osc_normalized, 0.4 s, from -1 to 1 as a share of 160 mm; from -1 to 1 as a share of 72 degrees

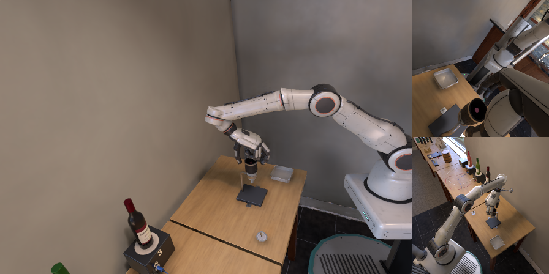R 606 -123 238, 0 0 -100, -100 4 0, 86, tips 21 12 177, 34 119 178, 9 120 178, -15 57 94, -30 55 85. Base. Camera 616 761 880, 18 -86 -48, -98 -12 -16

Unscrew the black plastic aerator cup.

[0.000, -0.003, -0.074, -0.005, -0.001, -0.038, -0.06, 0.001, 0.029, 0.000, 0.000, -0.040, 0.000, 0.000, -0.040, 0.000, 0.000, 0.000, 0.000, 0.000, 0.000, 0.000, 0.000, 0.000, 0.000]
